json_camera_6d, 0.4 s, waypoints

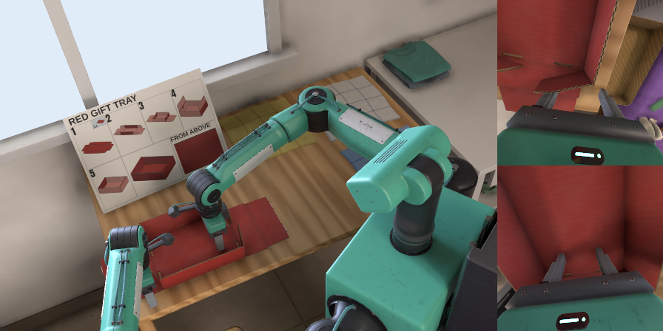R -90 197 1574, 9 68 72, -37 -65 66, 60. L -257 318 1465, 10 68 72, 39 64 -66, 77. Base. Camera 2040, -9 -68 -72
{"right": {"position": [-0.090, 0.197, 1.574], "rotation": [-0.924, 0.330, -0.192, -0.371, -0.650, 0.664], "gripper": 0.060}, "left": {"position": [-0.257, 0.318, 1.465], "rotation": [0.917, -0.345, 0.203, 0.388, 0.643, -0.660], "gripper": 0.077}, "base": [0.000, 0.000, 0.000]}

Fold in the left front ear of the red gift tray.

{"right": {"position": [-0.089, 0.203, 1.581], "rotation": [-0.924, 0.331, -0.190, -0.369, -0.646, 0.668], "gripper": 0.060}, "left": {"position": [-0.224, 0.299, 1.479], "rotation": [0.917, -0.344, 0.201, 0.387, 0.643, -0.661], "gripper": 0.087}, "base": [0.000, 0.000, 0.000]}
